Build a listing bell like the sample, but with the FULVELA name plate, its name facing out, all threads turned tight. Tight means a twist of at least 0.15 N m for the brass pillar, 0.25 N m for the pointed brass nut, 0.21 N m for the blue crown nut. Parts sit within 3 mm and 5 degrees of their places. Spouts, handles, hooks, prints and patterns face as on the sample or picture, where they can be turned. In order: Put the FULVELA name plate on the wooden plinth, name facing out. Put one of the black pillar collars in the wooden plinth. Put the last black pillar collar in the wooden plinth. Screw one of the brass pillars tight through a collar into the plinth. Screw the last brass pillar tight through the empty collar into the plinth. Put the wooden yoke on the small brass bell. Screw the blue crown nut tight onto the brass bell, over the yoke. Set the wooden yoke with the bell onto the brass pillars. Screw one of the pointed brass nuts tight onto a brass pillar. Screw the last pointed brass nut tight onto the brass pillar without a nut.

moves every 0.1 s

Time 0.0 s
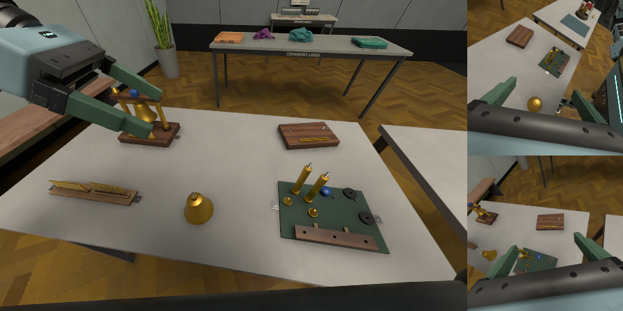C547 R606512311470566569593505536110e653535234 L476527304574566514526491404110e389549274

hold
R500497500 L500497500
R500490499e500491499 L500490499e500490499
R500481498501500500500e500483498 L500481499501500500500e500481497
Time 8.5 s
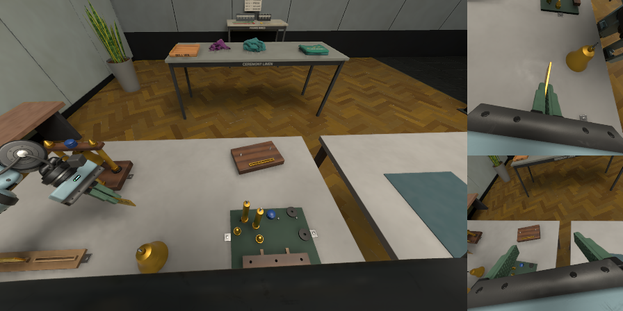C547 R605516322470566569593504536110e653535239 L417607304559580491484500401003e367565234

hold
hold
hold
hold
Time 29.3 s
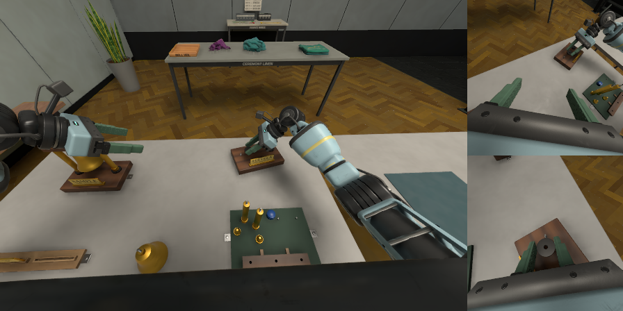C547 R517615368434575501502501600035e584582297 L436567330551565556574499433090e371570244

R500502501
hold
hold
R499500500
R493501500
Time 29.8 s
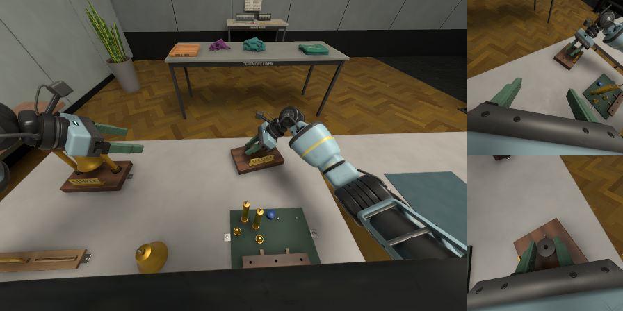C547 R517615369434575501503500600035e583582297 L436567330551565556574499433090e371570244

R486502501
R483503501
R485504501
R490506501
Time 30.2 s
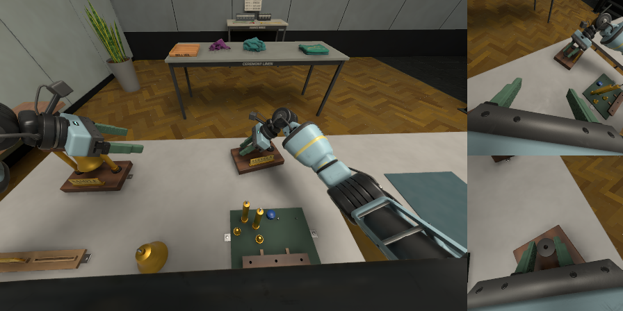C547 R511617369434575501503501600035e579581298 L436567330551565556574499433090e371570244

R495507501
R498508500
R500509500
R500510500
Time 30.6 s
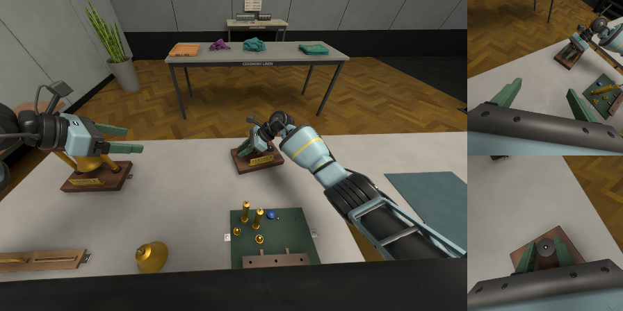C547 R509620369434575501503500600035e577582298 L436567330551565556574499433090e371570244

R500509500
R500506500
R500502500
hold
hold
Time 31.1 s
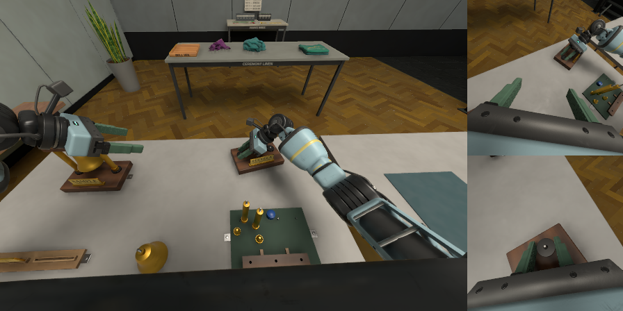C547 R509623369434575501503500600035e577583298 L436567330551565556574499433090e371570244

R500500500500500501512
hold
hold
hold
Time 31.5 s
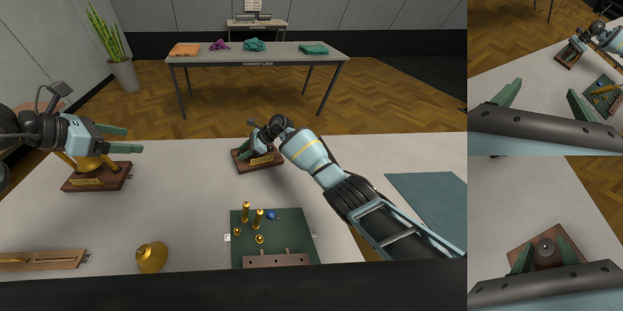C547 R509623369433574501503500600047e577583298 L436567330551565556574499433090e371570244

R502496500
R506488500e502498500
R507477496503496498500e507497500
R506468489508490496500e514497500
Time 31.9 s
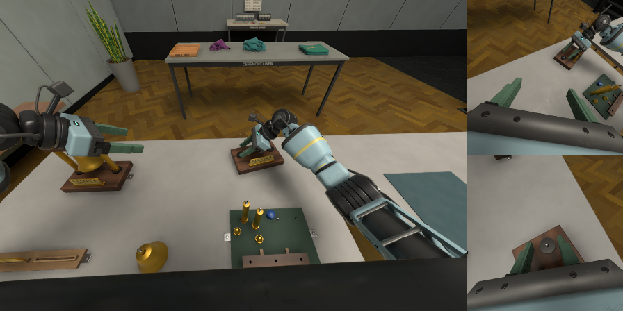C547 R512616368434575501498497600047e579582298 L436567330551565556574499433090e371570244

R500468480515481493500
R491473471521472490500
R484480466524466488490
R481485465524463487500
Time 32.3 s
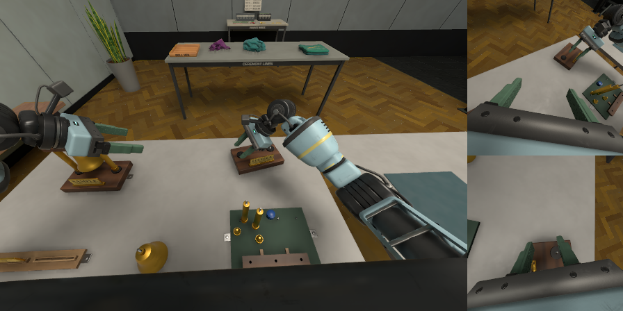C547 R508605355445584501454469584039e584581298 L436567330551565556574499433090e371570244

R481487465523461488500
R484488465521460488500
R489488465519460488500
R493488464517460488500e497489506
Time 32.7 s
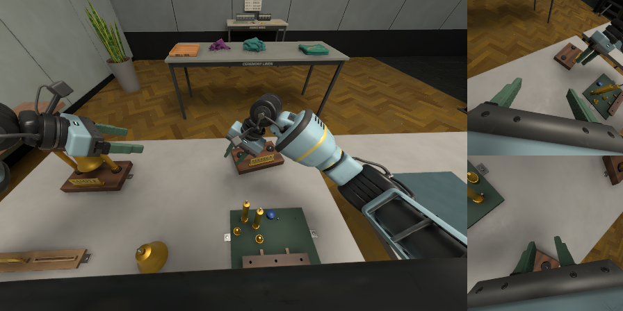C547 R502599340461592501412462530037e584576301 L436567330551565556574499433090e371570244

R497488463516459488500e498489506
R501487463514457488500e501484507
R506487463512457488500e507474510
R510487462510457488500e512464511
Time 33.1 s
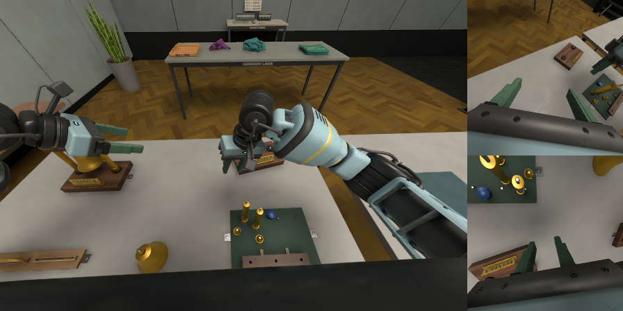C547 R503593323477597501410479463037e585568304 L436567330551565556574499433090e371570244

R514488461507456488500e512460510
R516488461506456488500e511456509
R517491462504458489500e508460506
R515494466501462490500e504467504
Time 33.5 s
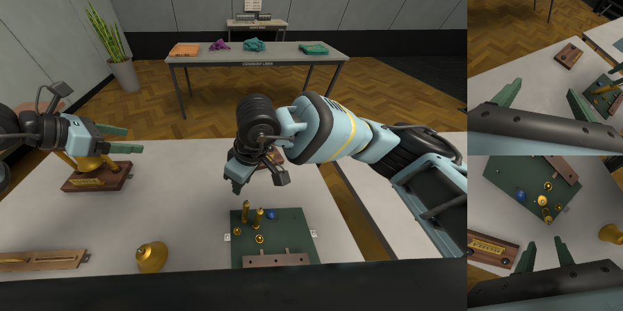C547 R511589307493600501449497414037e590551308 L436567330551565556574499433090e371570244

R512498474500470492500e501475503
R507505483500480495500e500489502
R503506491499490498500
R501503497499497499500
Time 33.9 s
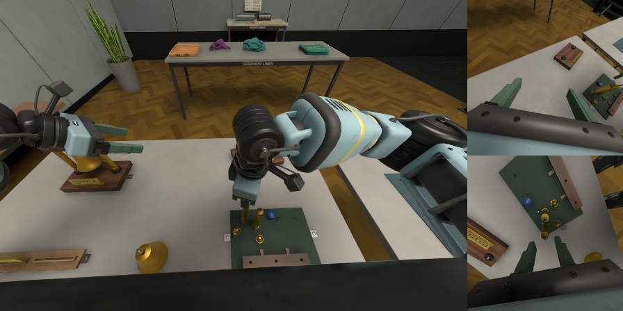C547 R514590300500600500473500404037e590544308 L436567330551565556574499433090e371570244

hold
R500501500500500500500
hold
hold
hold
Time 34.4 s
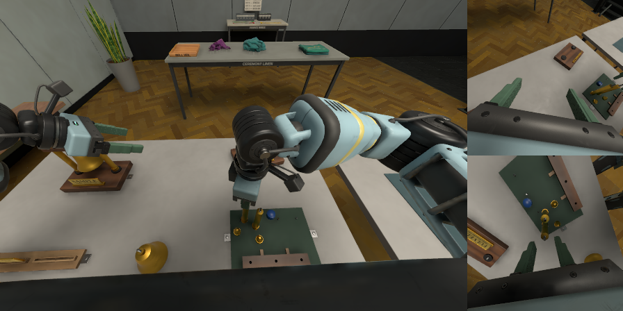C547 R514590300500600499473500404037e590545308 L436567330551565556574499433090e371570244

R500509501
R500519501
R500529501
R500534500
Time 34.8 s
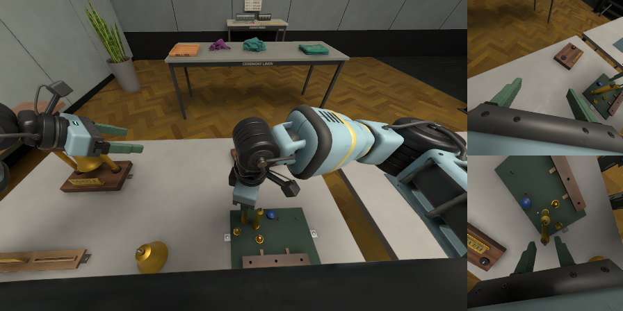C547 R514598300500600499473499404037e590549308 L436567330551565556574499433090e371570244

R500531500
R500523500
R500512500
R500504500
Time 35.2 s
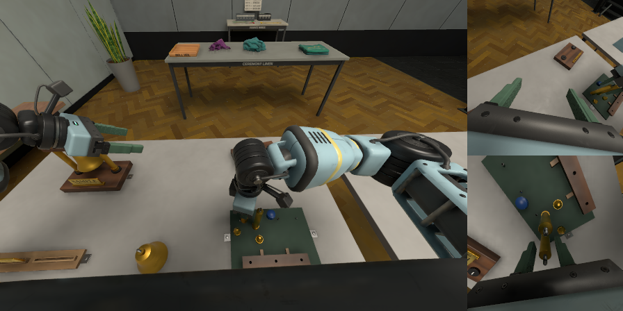C547 R514608300500600499473499404037e591555307 L436567330551565556574499433090e371570244

hold
R500500500500500500477
hold
hold
